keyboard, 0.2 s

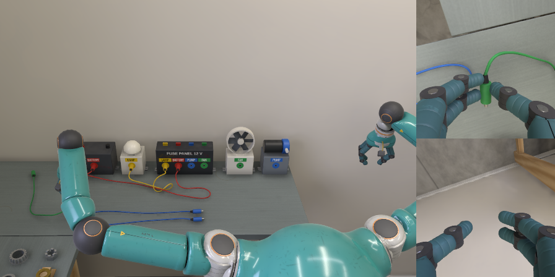R 599 768 1180, 7 95 29, -97 0 25, 32, tips 0 -25 145, 12 24 147, -12 24 146. L -427 815 997, -16 98 8, -95 -17 24, 7, tips 0 13 145, 12 -10 146, -12 -12 146. Base. Camera 905, 1 50 86, 100 -1 0

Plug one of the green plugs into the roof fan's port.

L> x7 B -2 -20 0.9
